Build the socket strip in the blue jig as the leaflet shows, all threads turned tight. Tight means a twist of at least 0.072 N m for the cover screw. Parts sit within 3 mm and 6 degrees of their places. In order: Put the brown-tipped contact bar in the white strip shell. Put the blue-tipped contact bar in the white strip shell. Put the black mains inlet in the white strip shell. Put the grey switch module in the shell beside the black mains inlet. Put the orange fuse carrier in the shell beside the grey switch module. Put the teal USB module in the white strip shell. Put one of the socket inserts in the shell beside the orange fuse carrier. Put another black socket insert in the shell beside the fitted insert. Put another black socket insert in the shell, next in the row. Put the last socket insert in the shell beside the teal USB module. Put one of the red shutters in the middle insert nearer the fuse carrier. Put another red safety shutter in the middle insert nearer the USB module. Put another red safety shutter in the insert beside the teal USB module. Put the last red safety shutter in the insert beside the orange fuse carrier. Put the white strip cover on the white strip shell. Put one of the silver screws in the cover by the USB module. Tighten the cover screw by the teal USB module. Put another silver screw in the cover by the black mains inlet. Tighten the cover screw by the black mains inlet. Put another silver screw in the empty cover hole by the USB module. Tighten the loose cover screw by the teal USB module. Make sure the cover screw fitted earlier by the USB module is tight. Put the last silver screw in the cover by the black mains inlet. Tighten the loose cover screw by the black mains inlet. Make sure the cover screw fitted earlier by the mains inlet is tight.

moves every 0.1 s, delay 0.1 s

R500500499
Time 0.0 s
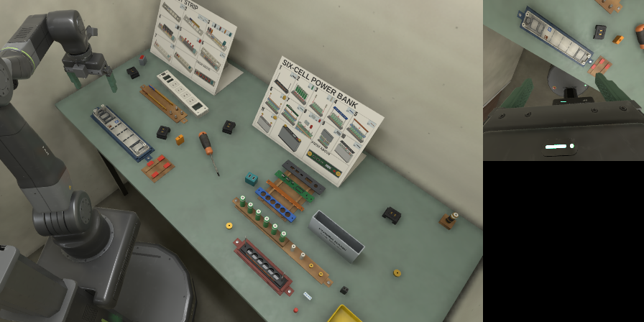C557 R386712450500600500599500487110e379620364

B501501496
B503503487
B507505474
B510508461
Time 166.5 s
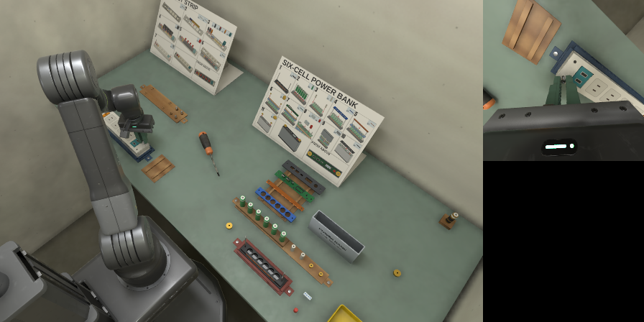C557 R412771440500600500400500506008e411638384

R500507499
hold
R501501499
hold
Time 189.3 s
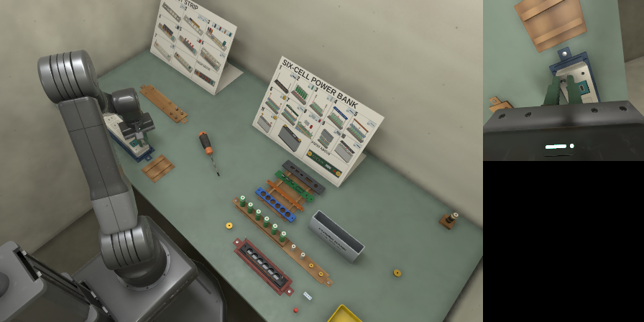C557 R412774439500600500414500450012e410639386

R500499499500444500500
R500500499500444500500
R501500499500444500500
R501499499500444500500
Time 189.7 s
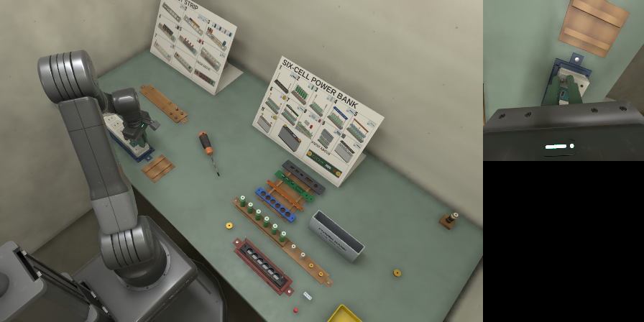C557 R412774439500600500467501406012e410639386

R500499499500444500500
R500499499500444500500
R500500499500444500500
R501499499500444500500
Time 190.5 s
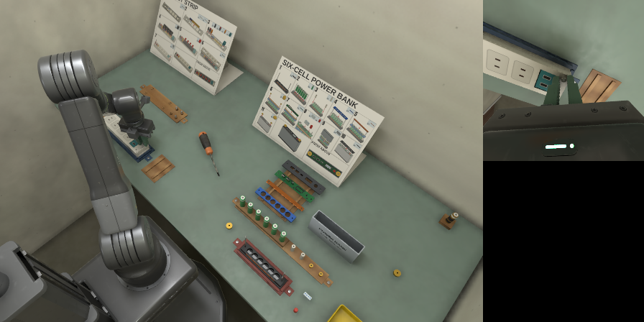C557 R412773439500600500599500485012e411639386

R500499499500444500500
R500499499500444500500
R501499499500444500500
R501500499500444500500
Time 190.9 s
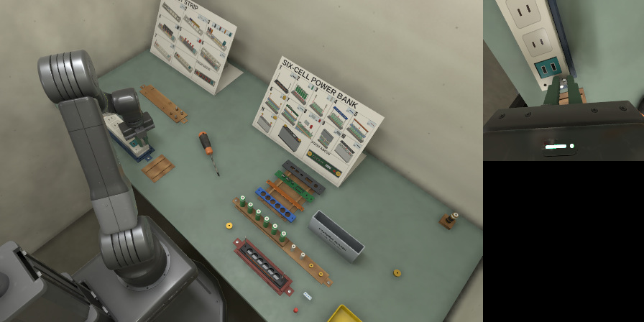C557 R411773439500600500584500554012e410639386

R500500499500444500500
R500499499500444500500
R500499499500444500500
R501499500500444500500
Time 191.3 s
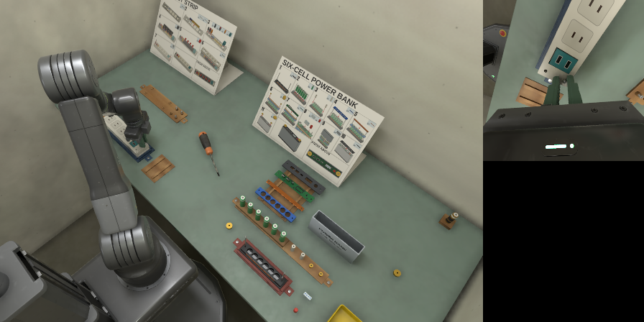C557 R411773439500600500507500600012e411639386

R501500500500443500500
R500500499500447500500
R500499499501467500500
R500499499501488500500
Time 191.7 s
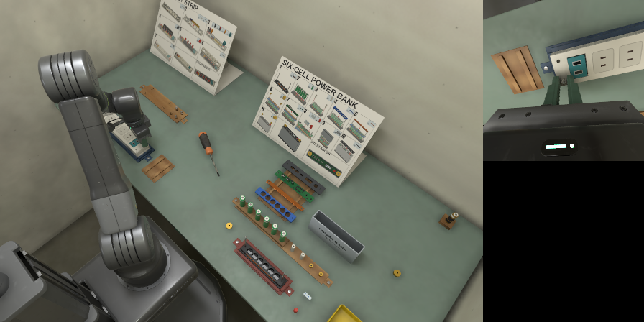C557 R411774439500600500435500576012e410639386

hold
R500500499500500500488
hold
R501499499
hold
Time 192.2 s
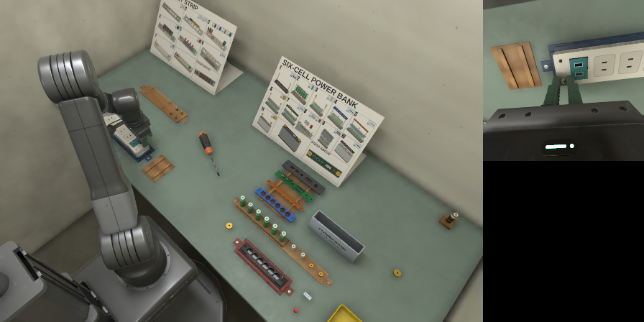C557 R411774439500600500432500573012e410639386

R501499499500504500500
R500499499500523500500
R500499499500544500500
R501499499500554500500
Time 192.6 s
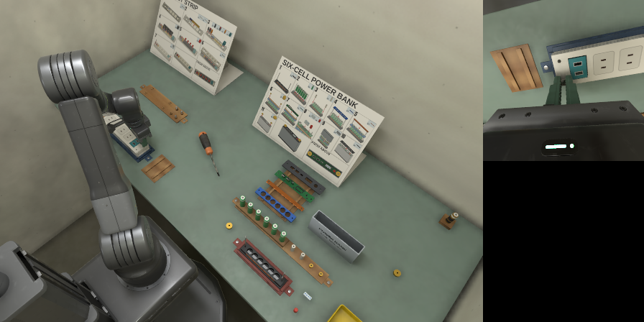C557 R411774439500600500442500582008e410639386

R501499499500556500500
R501499498500556500500
R501499498500556500500
R501499498500556500500
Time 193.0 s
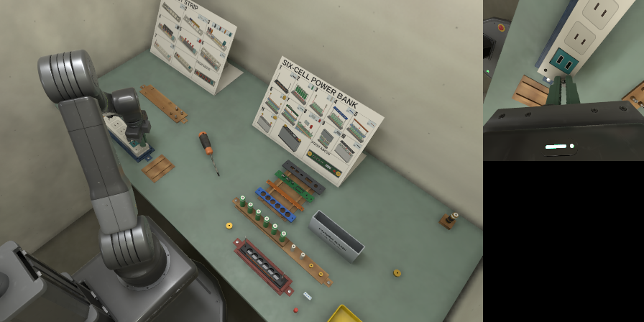C557 R411774440500600500509500600008e410639386

R501499498499556500500
R501499497499556500500
R500499497500556500500
R500499497500556500500
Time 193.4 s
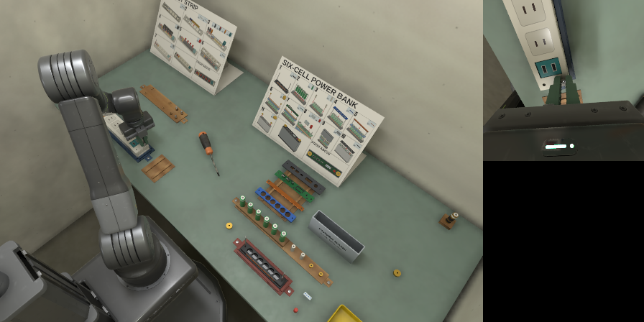C557 R412774440500600500579500561007e410639386

R500500497500556501500
R500500497499556501500
R500500497499556501500
R500500497499556500500
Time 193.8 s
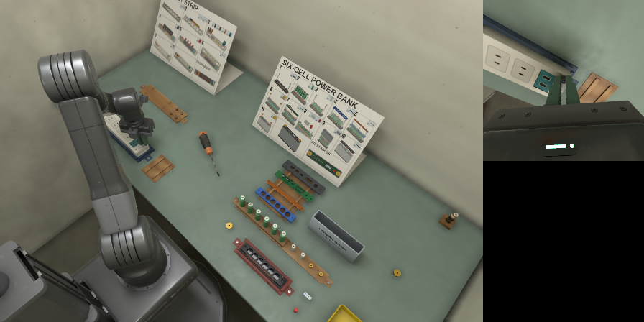C557 R412773440500600501599500483007e411639386

R500500498500556500500
R499500498500556500500
R499500498500556501500
R499500498500556501500
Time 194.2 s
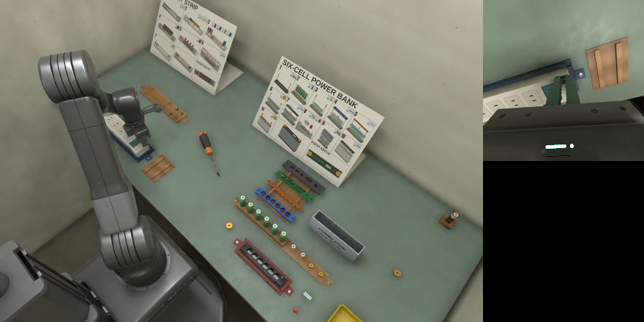C557 R412773440501600500545500411007e410639386

R499500498500556501500
R499500498500556500500
R500499498500556500500
R500499498500556500500
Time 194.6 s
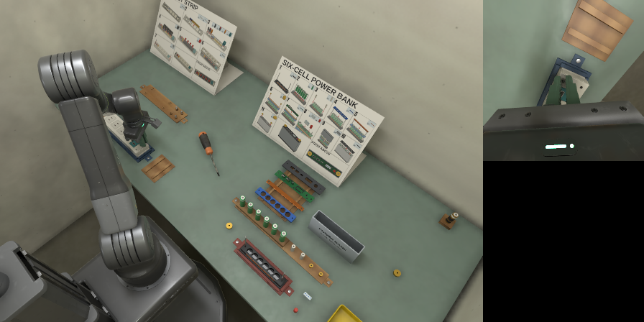C557 R412774439500600500466500406008e410639386

R500499498500553500500
R500500498500534500500
hold
hold
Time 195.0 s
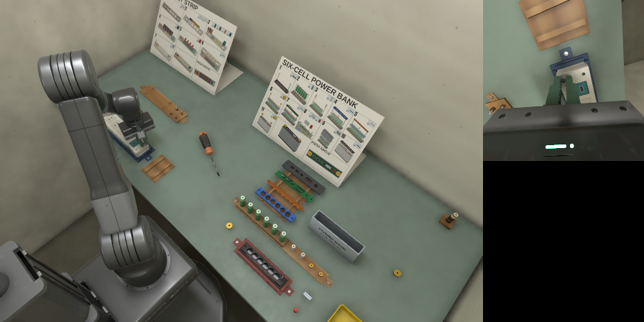C557 R412774439500600500415501447008e410639386

hold
R500499498500500501510
R500499498500500501505
hold
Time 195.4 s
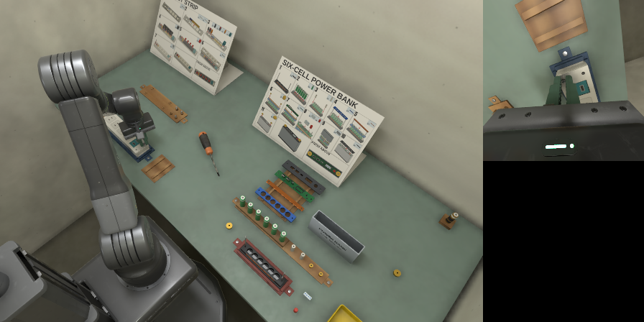C557 R412774439500600501412500452008e411639386

hold
hold
R500500500
R500500500500487500500
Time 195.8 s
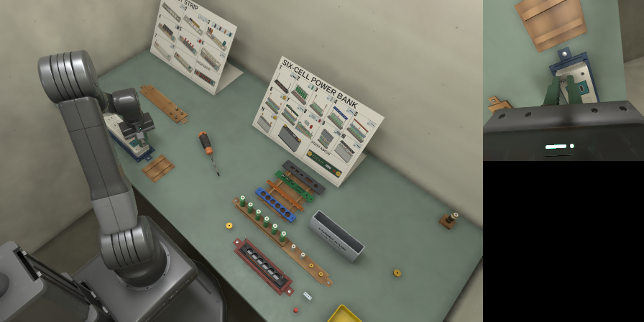C557 R412774439500600500412500452013e411639386

R500500499500465500500
R500500499500449500500
R501500499500444500500
R501500499500443500500
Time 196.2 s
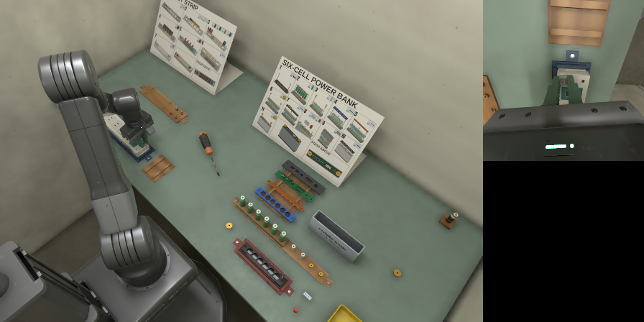C557 R411774439500600500450500413013e410639386

R501500499500443500500
R500499499500456500500
R500499499500478500500
hold
